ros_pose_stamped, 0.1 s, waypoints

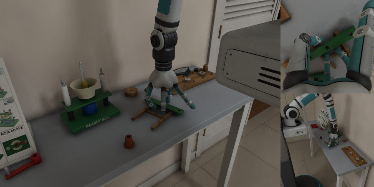R 490 45 873, 0 0 -100, -28 96 0, 50, tips 0 -33 146, 109 -35 132, 19 26 146, -20 27 147, -109 -35 133. Base. Camera -6 458 1288, 74 -46 -49, -55 -83 -4
pose: {position: {x: 0.4896, y: 0.0445, z: 0.8733}, orientation: {x: 0.140, y: -0.990, z: 0.000, w: 0.001}}
gripper: {position: 0.0502}
thumb: {thumb_x: 0.0000, thumb_y: -0.0333, thumb_z: 0.1464}
index: {index_x: 0.1095, index_y: -0.0355, index_z: 0.1323}
middle: {middle_x: 0.0193, middle_y: 0.0264, middle_z: 0.1465}
ring: {ring_x: -0.0196, ring_y: 0.0269, ring_z: 0.1468}
little: {little_x: -0.1092, little_y: -0.0353, little_z: 0.1326}
base: {forward: 0.0000, left: 0.0000, turn_left: 0.000}

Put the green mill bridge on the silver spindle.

pose: {position: {x: 0.4895, y: 0.0444, z: 0.8734}, orientation: {x: 0.139, y: -0.990, z: 0.001, w: -0.001}}
gripper: {position: 0.0458}
thumb: {thumb_x: 0.0000, thumb_y: -0.0303, thumb_z: 0.1464}
index: {index_x: 0.1117, index_y: -0.0361, index_z: 0.1301}
middle: {middle_x: 0.0173, middle_y: 0.0239, middle_z: 0.1465}
ring: {ring_x: -0.0176, ring_y: 0.0234, ring_z: 0.1468}
little: {little_x: -0.1124, little_y: -0.0364, little_z: 0.1293}
base: {forward: 0.0002, left: -0.0002, turn_left: 0.001}
